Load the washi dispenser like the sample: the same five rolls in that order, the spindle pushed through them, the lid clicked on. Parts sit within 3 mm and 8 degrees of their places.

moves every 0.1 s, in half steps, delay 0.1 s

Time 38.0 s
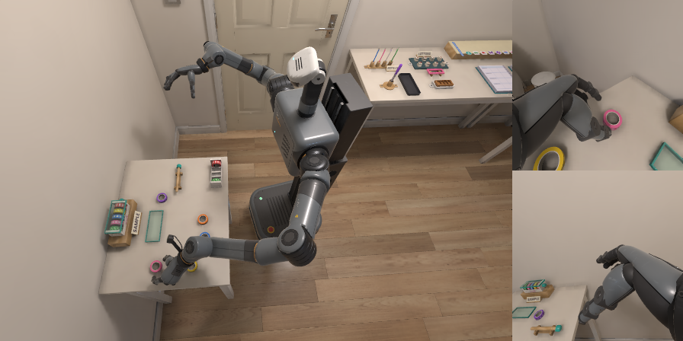C560 R421704470472561426404479519096t517487622i529606623m506607625r482607621e518737538 L415764298441576526529490595037t517490623i527418625m506456575r487459567e532687300

L475530513e479538503
L471534515t500497500i500503500e478544505
L477532512t500492500i499508500e479538506
L481520510t500488500i499512500e485524505
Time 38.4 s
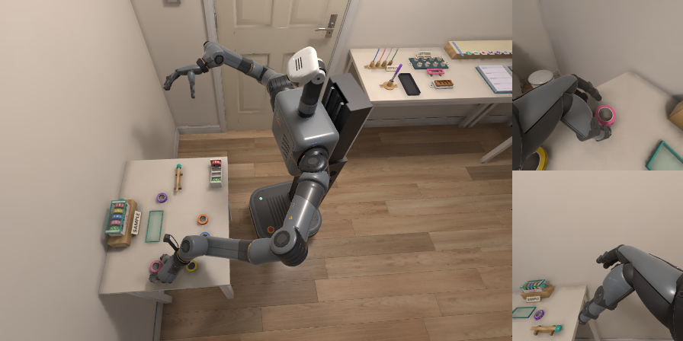C560 R421704470472561426404479519096t517487622i529606623m506607625r482607621e518737538 L409771301441576526530490595033t517488623i526421625m506456575r487459567e526696302

L490510505t500489500i500505500
Lt500498500i500505500
Li500505499
Lt501495499i499512498m500500497r500500498
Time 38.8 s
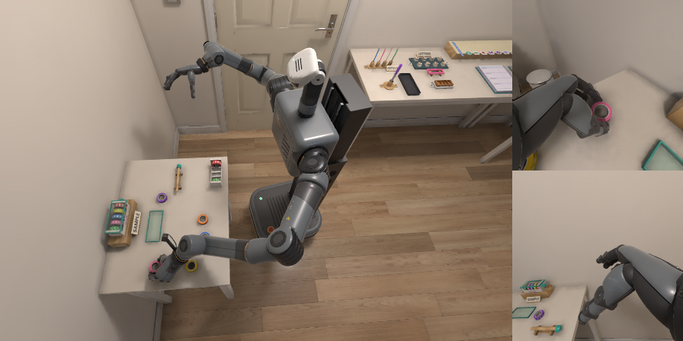C560 R421704470472561426404479519096t517487622i529606623m506607625r482607621e517737539 L408772302441576526529490595025t517482624i526426625m506456575r487459567e525697302

L500502500t501487498i499516496r500500497
Lt501485497m500500497
Lt502482497i499516496m500500497r500500497
Lt502483497m500500497r500500497
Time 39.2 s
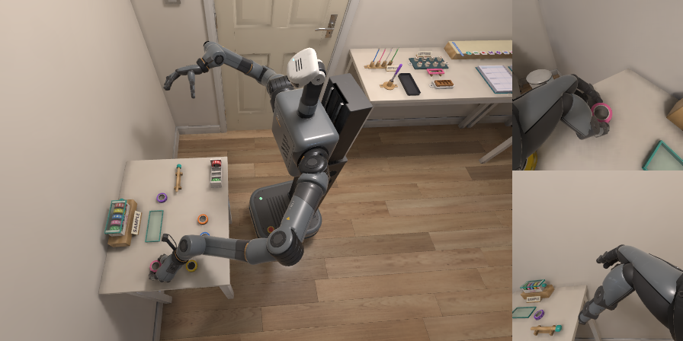C560 R421704470472561426404479519096t517487622i529606624m506607625r482607621e517737539 L408772302441576526529490595023t516482623i526429625m506456572r487459564e525697302

Lm500500497
Lm500500497r500500497
hold
Lm500500497r500500497
L500498500
L500480500494502498500m500500497r500499498
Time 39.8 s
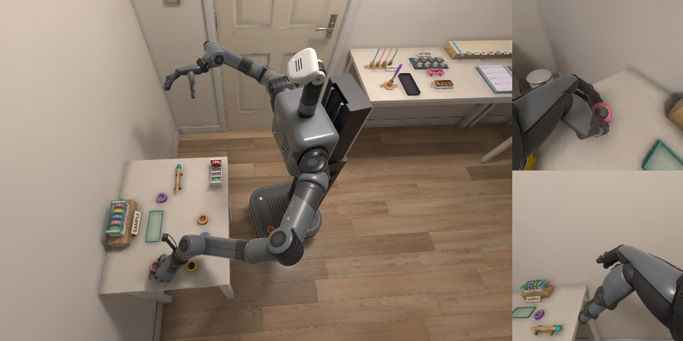C560 R421704470472561426404479519096t517487622i529606624m506607625r482607621e517737539 L408772302441576526529490595023t516482623i526429625m506456567r487459559e525697302

L500456503488506492500
L506428518478514486500
L516416537470518480500m500499499r500499499
L531434574464522474500e498444509
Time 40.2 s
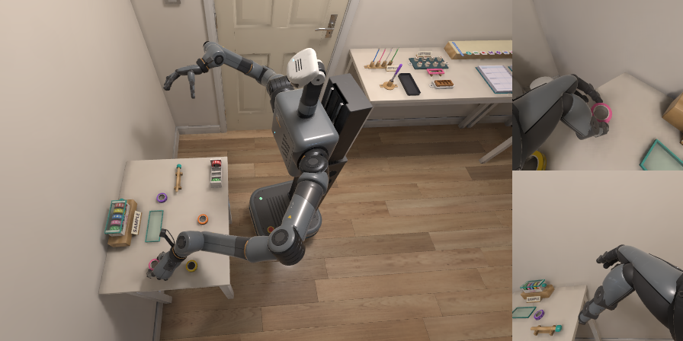C560 R421704470472561426404479519096t517487622i529606623m506607625r482607621e517737539 L408764303446581522534497594023t516482623i526429625m506456564r487458557e526692302

L547464606459524471500e490454512
L553484622459526471500e477466517
L557492628459526471500e464476524
L557492630459526471500e450478534
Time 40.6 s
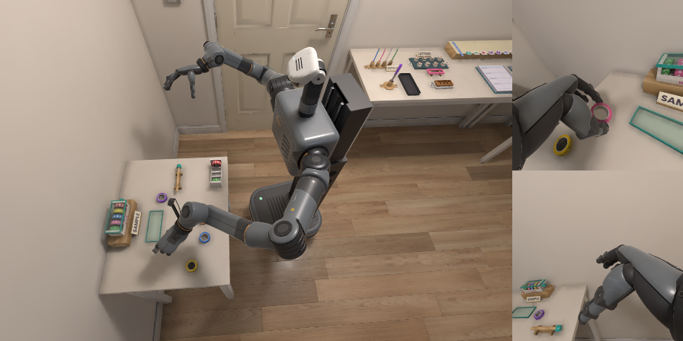C560 R421704470472561426404479519096t517487622i529606623m506607625r482607621e518737538 L418755322466594504551515585024t516482623i526429625m506455563r486458557e525682304

L560494630459524471500e440478543
L558494632459526471500e431474556
L560494633458526469500e422476570
L560494630457524471500e417482584
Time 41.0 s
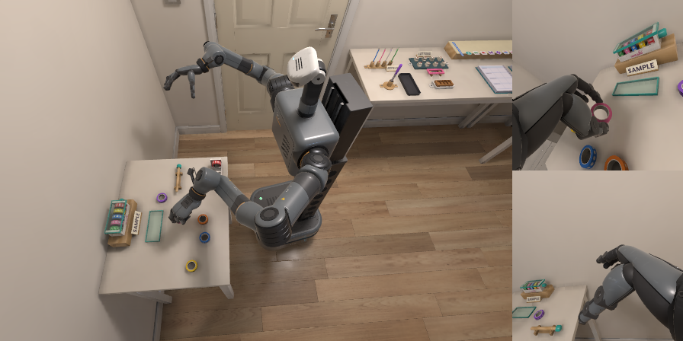C560 R421704470472561426404479519096t517487622i529606623m506607625r482607621e518737538 L431753349484597479569526567024t516482623i526429625m506455563r486458557e513677313

L560494630458524472500e418486599
L560496633459526471500t504483497e423478621
L560496633459526471500e435454653
L561494631459526471500e459434681
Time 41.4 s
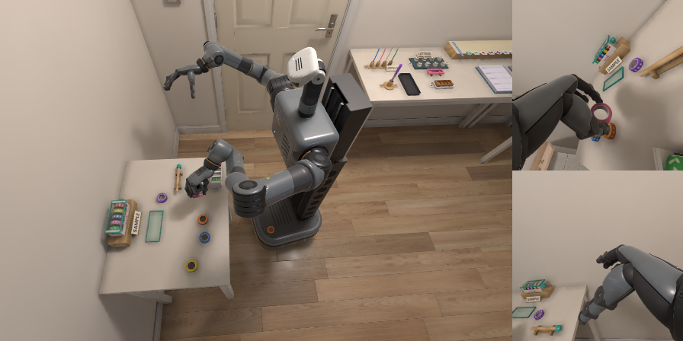C560 R421704470472561426404479519096t517487622i529606624m506607625r482607621e518737538 L445752375497588452585527544024t516482623i526429625m506455563r486458557e496672334

L558500623461522472500e485438690
L546526594467518477500e499470665
L530552560476514482500e498508622
L513558527488510490500
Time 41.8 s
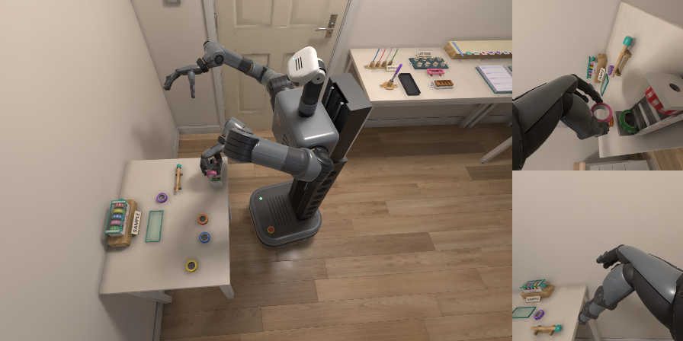C560 R421704471472561426404479519096t517487622i529606624m506607625r482607621e518737538 L458754401503568427596518520024t516482623i526429625m506455563r486458557e490663378

L503550505494506495500
L500528497
L500510500
hold
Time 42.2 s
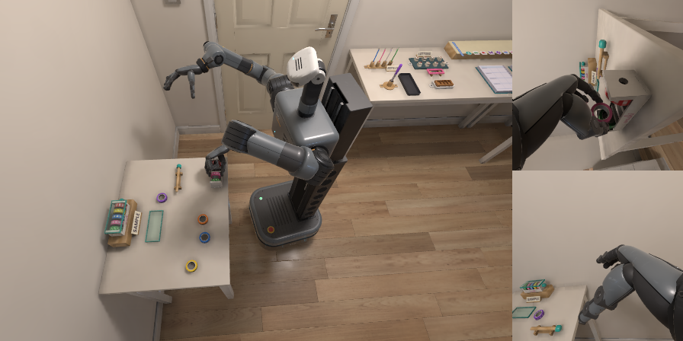C560 R421704470472561426404479519096t517487622i529606623m506607625r482607621e518737538 L459763402503564423598515516024t517482623i526429625m506455563r486458557e489668382

hold
hold
hold
hold
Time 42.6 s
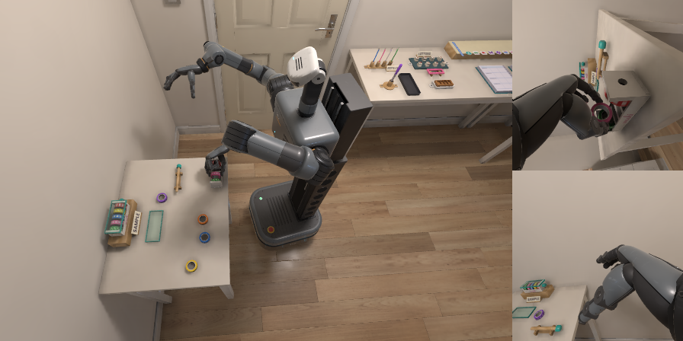C560 R421704470472561426404479519096t517487622i529606624m506607625r482607621e518737538 L459763403502564424597515516024t517482623i526429625m506455563r486458557e489668382

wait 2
L500502500
L500506500500498500500
L502510501
L502512501
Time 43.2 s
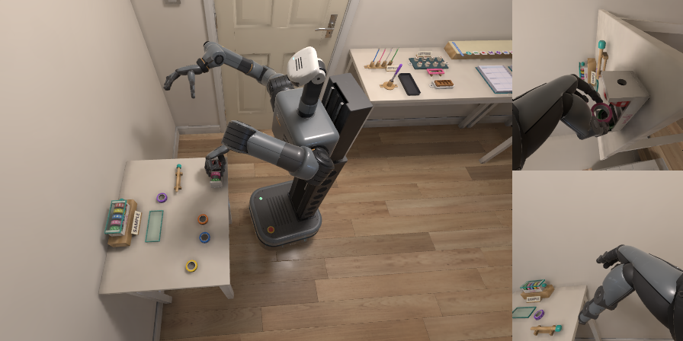C560 R421704470472561426404479519096t517487622i529606624m506607625r482607621e518737538 L459764403503565424597515517024t517482623i526429625m506455563r486458557e489668382

L500512500
L500512500
L501510498
L501510498
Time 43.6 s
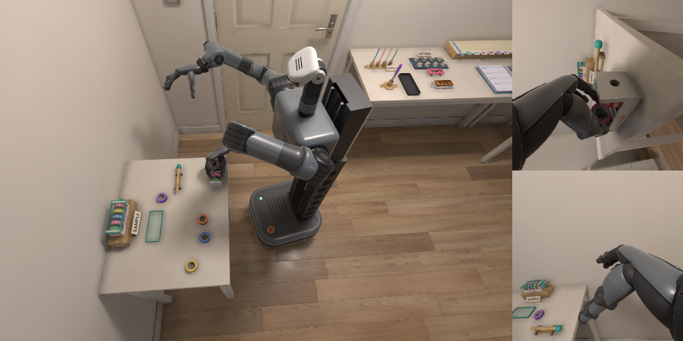C560 R421704470472561426404479519096t517487622i529606624m506607625r482607621e518737538 L459766403503565424597515517024t517482623i526429625m506455563r486458557e488670383

hold
L500502500
L500502500
hold
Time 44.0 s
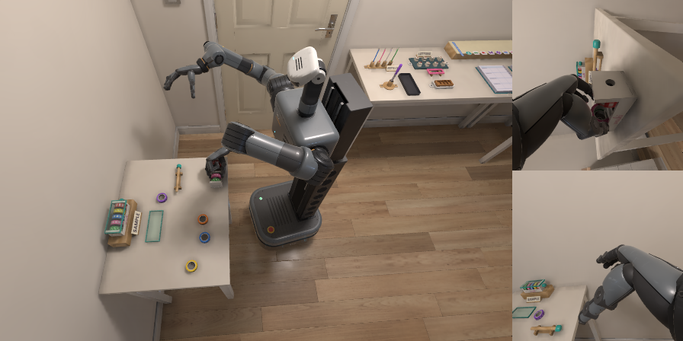C560 R421704470472561426404479519096t517487622i529606624m506607625r482607621e518737538 L459767403503564424597515517024t516482623i526429625m506455563r486458557e488671383

hold
hold
hold
hold
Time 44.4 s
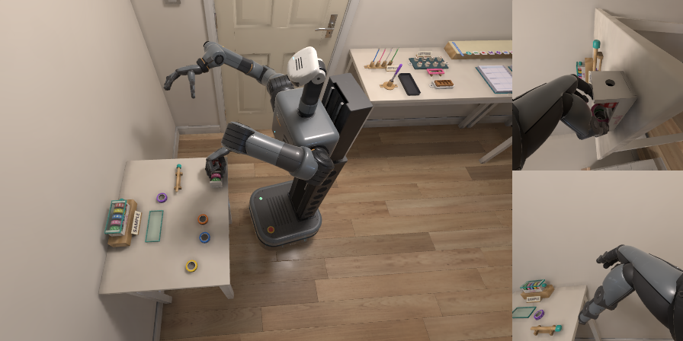C560 R421704470472561426404479519096t517487622i529606624m506607625r482607621e518737538 L459767403503565424597515517024t516482623i526429625m506455563r486458557e488671383

hold
hold
hold
Lt504484497
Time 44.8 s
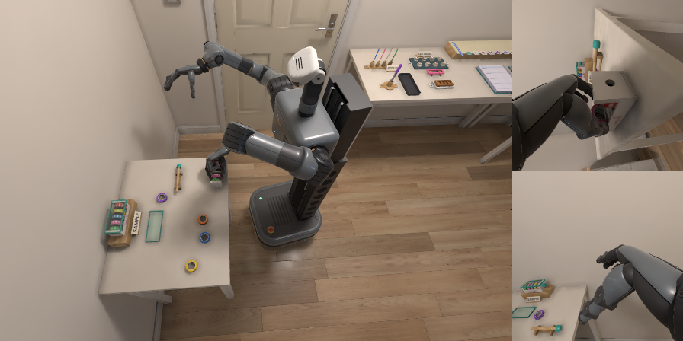C560 R421704470472561426404479519096t517487622i529606624m506607625r482607621e518737538 L459767403503565424597516517024t516482623i526429625m506455563r486458557e488671383

hold
hold
hold
Lt504486498i499514497
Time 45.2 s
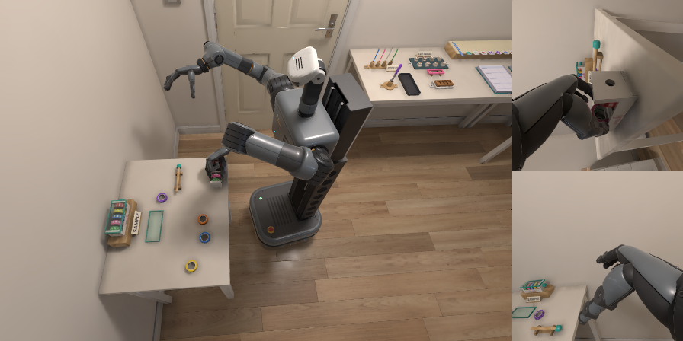C560 R421704470472561426404479519096t517487622i529606624m506607625r482607621e518737538 L459767403503565424597515517024t516482623i526429625m506455563r486458557e488671383

Lt501494499i499506499
Lt500501500i500499500
Li500499500
Lt500502500i500498500
Lt500502500i500498500
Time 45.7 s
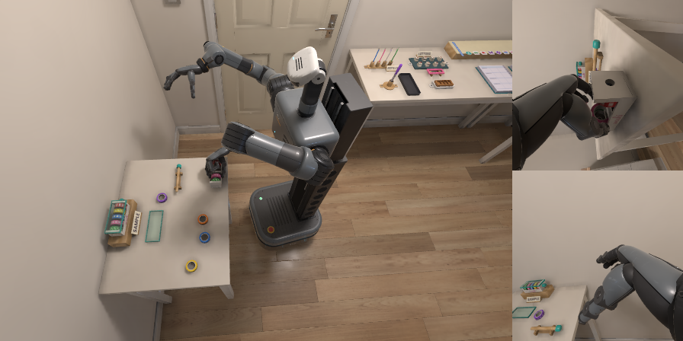C560 R421704470472561426404479519096t517487622i529606624m506607625r482607621e518737538 L459767403503565424597515517026t516484623i526427625m506455563r486458557e488671383

Lt500502500i500497500
hold
hold
L498498499t501505500i501490500m500501504r500501503
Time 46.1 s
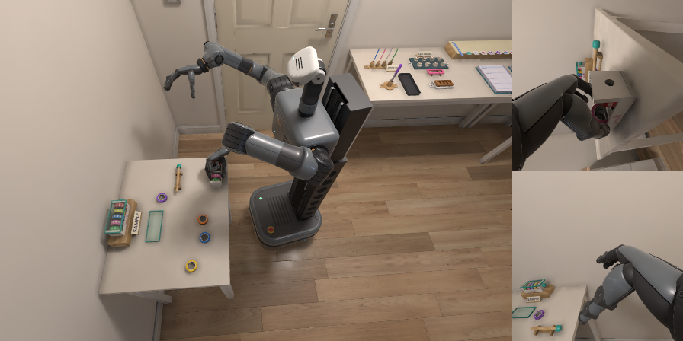C560 R421704470472561426404479519096t517487622i529606624m506607625r482607621e518737538 L459768403503565424597515517029t516486623i526425625m506455563r486458557e488671383

L500496500500498500500i501489500m500501507r500502506
L500480500503498503500i501492500m500502508r500502508
L500462497509496505500t500501500i500499500m500500506
L498442475519490511500i500502500m500500505r500500504
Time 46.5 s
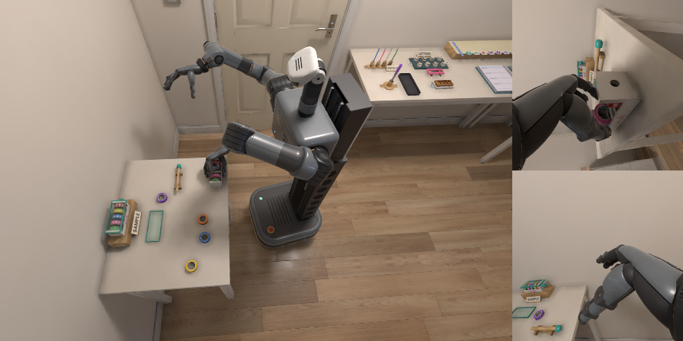C560 R421704470472561426404479519096t517487622i529606623m506607625r482607621e518737538 L459765403503566425597516518038t517490623i527415625m506457571r487460563e488670382

L496432444533484517500m500499503e527428407
L491446406540482521500
L489474375541480522500r500500501
L489490359543478524500
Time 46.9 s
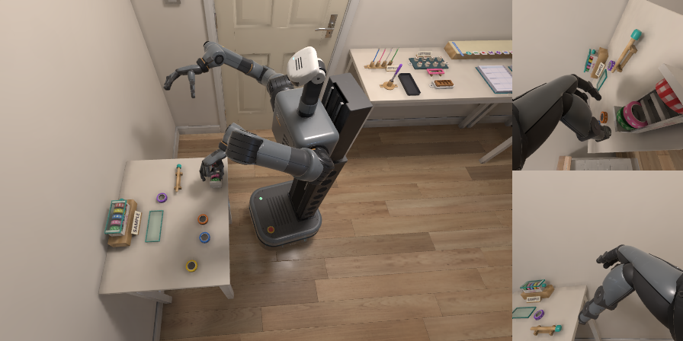C560 R421704471472561425404479519096t517487622i529606624m506607625r482607621e518737538 L457754389501582443592522534037t517490623i527417625m506456574r487460566e493657363

L489496356543478524500e583484342
L490496357543480524500e604498344
L492496359543480524500e623518353
L493498360543480524500e639536369
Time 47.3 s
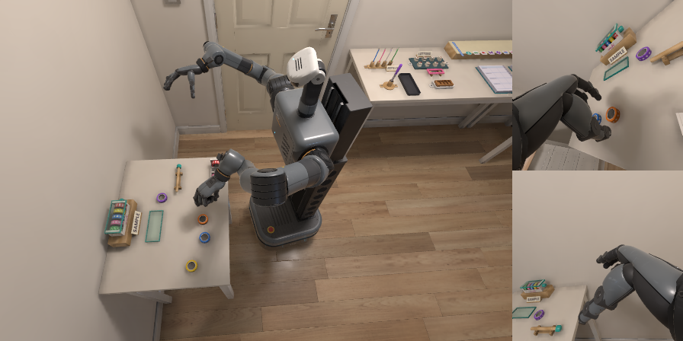C560 R421704470472561425404479519096t517487622i529606624m506607625r482607621e518737538 L454753360492596473581522555037t517490623i527417625m506456574r487460567e511654329

L494500363543480524500e649554388
L491500366543480524500e654582406
L491500360543478524500e653594429
L493500354542478525500e637582460
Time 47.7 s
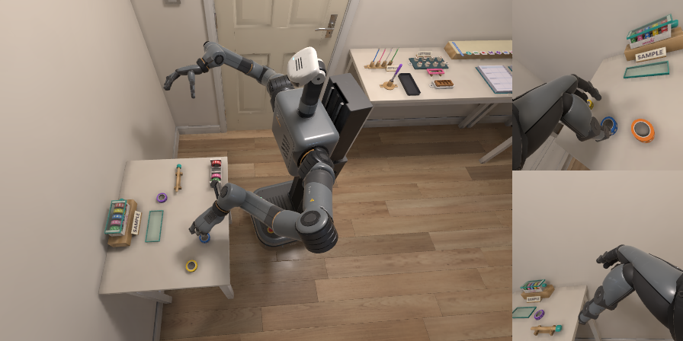C560 R421704470472561426404479519096t517487622i529606624m506607625r482607621e518737538 L451753328476597506566512574037t517490623i527417625m506456574r487460567e550670301

L493502354542478525500e606556483
L491518372542478525500e565534495
L492538393543478526500
L493548428534482521500
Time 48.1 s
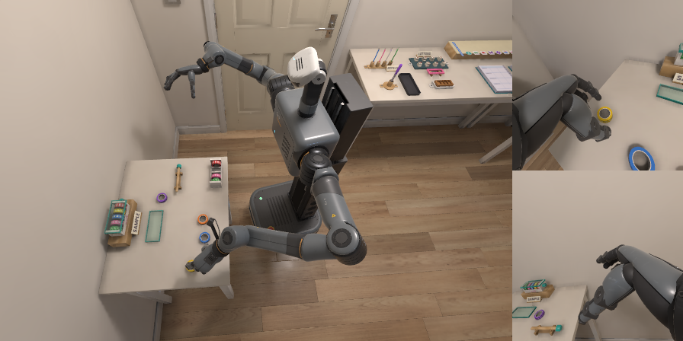C560 R421704470472561426404479519096t517487622i529606623m506607625r482607621e518737538 L449755304459587527555500584037t517490623i527417625m506456574r487460567e564678299

L497548466524488515500
L499532492513494509500
L500514500
hold
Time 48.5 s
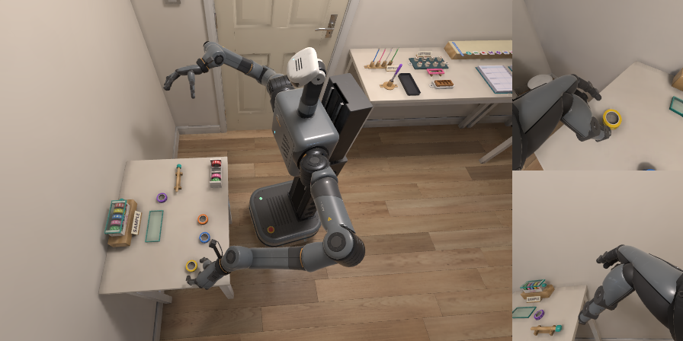C560 R421704470472561426404479519096t517487622i529606624m506607625r482607621e518737538 L448763297449578537549491587037t517490623i527417625m506456574r487460567e564681298

hold
hold
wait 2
L493510505
L487520510
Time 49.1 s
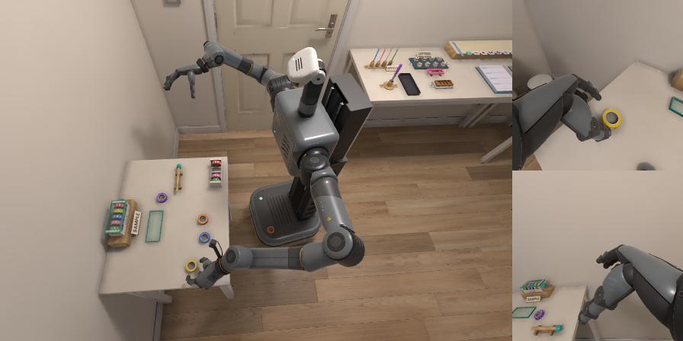C560 R421704470472561426404479519096t517487622i529606624m506607625r482607621e518737538 L448763297449578537549491587037t517490623i527417625m506456574r487460567e563681298

L480530514
L477534515t500498500i500503500e472524492
L481532513t500493500i499508500e477526493
L487524510t500489500i499512500e483522496
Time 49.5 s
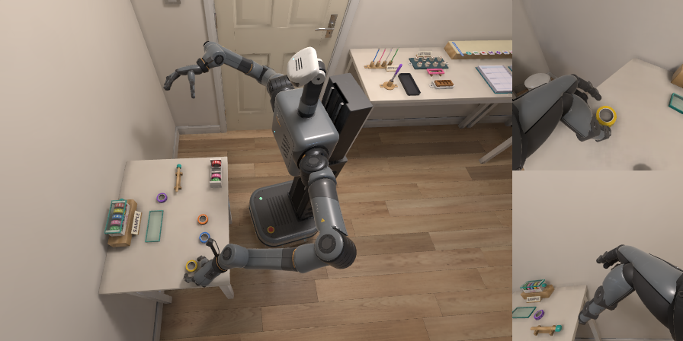C560 R421704470472561426404479519096t517487622i529606623m506607625r482607621e518737538 L444769300449577537549491587037t517490623i527418625m506456574r487460567e558684297

L492510506500498500500t500489500i499510500e491510498
hold
Lt501500500i500504499
Lt501495499i499510498m500500498r500500498
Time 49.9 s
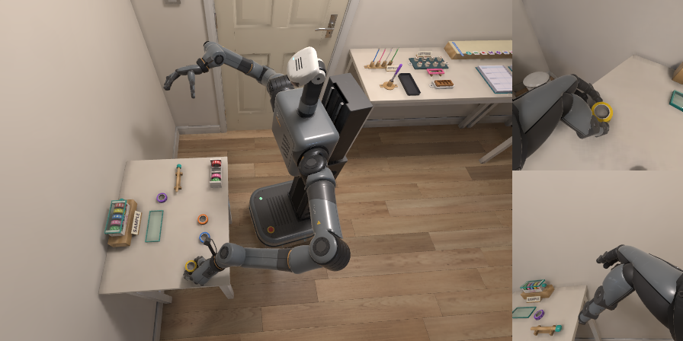C560 R421704470472561426404479519096t517487622i529606624m506607625r482607621e518737538 L442772302448578536548491587024t516482624i526426625m506456574r487460567e555687296

Lt502488498i499515496m500500497r500500497
Lt501486497
Lt501483497i499516496m500500497r500500497
L500500500m500500497r500500497
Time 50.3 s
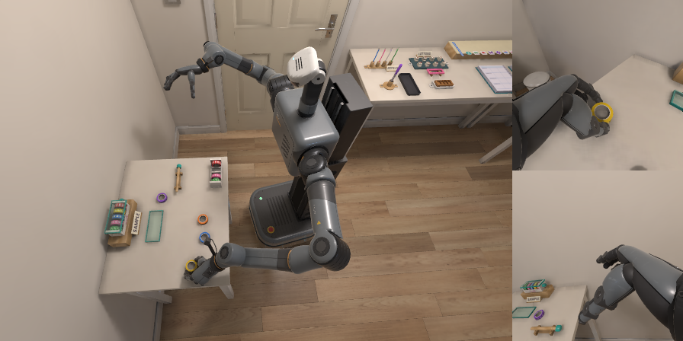C560 R421704470472561426404479519096t517487622i529606624m506607625r482607621e518737538 L442772302448578536548491587024t517483623i526429625m506456572r487460564e555687296

Lm500500497
Lt503484497m500500497r500500497
hold
Lm500500497r500499497
L500498500498502499500
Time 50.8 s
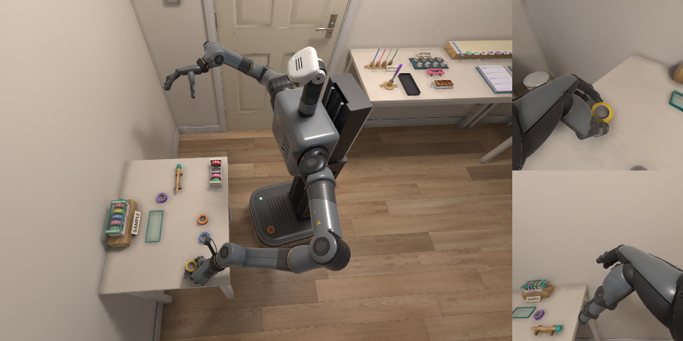C560 R421704470472561426404479519096t517487622i529606624m506607625r482607621e518737538 L442772302449578536548491587023t516482623i526429625m506456567r487460560e555687296

L498480499494504498500m500500497r500499498
L497458503488506495500
L497428519478510489500
L502416541470514482500m500499499r500499499
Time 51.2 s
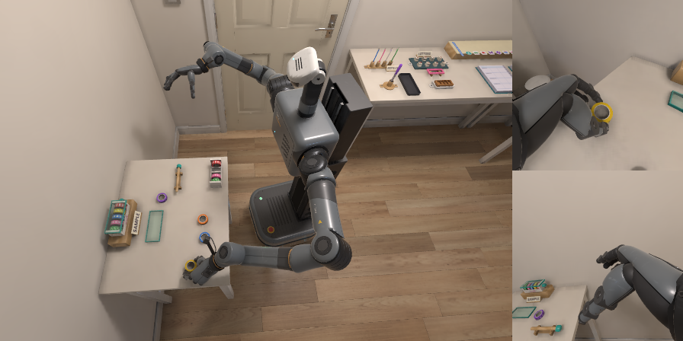C560 R421704470472561426404479519096t517487622i529606623m506607625r482607621e518737538 L442768302451580534550494586023t516482623i526429625m506456564r487459557e556685297

L508436583463518479500
L512466618457520476500e459482505
L512484637456520475500e427486506
L512488639457520476500e406488512
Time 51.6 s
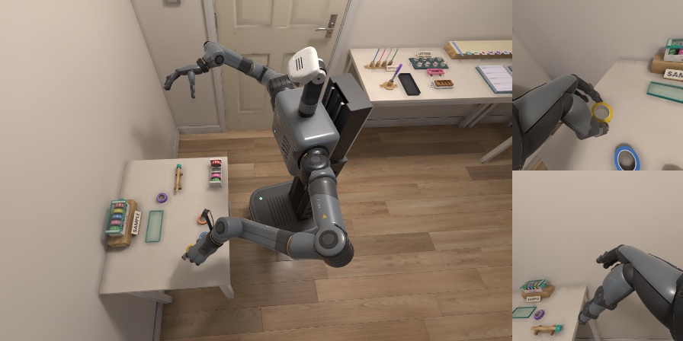C560 R421704470472561426404479519096t517487622i529606623m506607625r482607621e518737538 L445755317466593516560508579023t516482623i526429625m506455563r486458557e554679298

L512492642457520476500e383486523
L514492644457520476500e360486544
L515492642457520476500e352482565
L515492642457522476500e352484590
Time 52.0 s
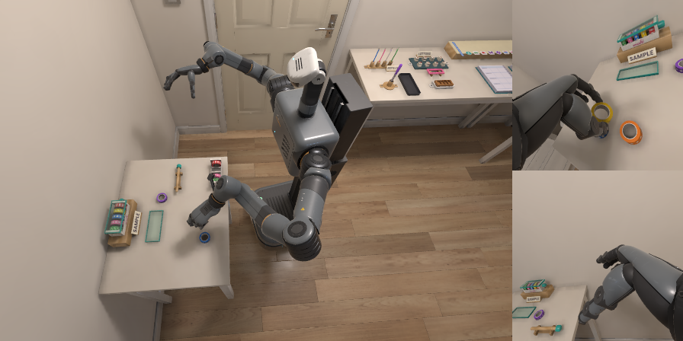C560 R421704470472561426404479519096t517487622i529606623m506607625r482607621e518737538 L449753349485598485575521563023t516482623i526429625m506455563r486458557e522676307

L514494641457520476500e358488613
L515494642459520478500e373490633
L515494642459520478500e395472663
L515494642459520478500e424448693
